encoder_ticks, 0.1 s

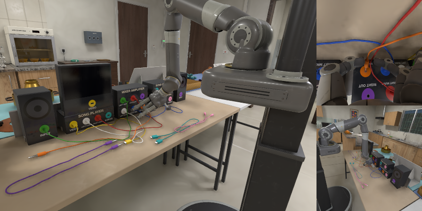R joints 18 60 -9 119 -21 -46 -56, 589 -186 25, 60 0 -80, 13 99 10, 22, tips 0 -23 157, 30 124 157, 0 22 160, -30 124 158. Torso joints 867. Base. Camera -7 718 437, 47 -82 -32, -86 -51 4
2251,2729,1941,3398,1810,1527,1416,22,0,-23,157,30,124,157,0,22,160,-30,124,158,867,0,0,2048

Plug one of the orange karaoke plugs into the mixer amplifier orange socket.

2257,2745,1944,3383,1808,1523,1420,20,0,-22,157,30,125,156,0,20,160,-30,124,158,867,0,0,2048
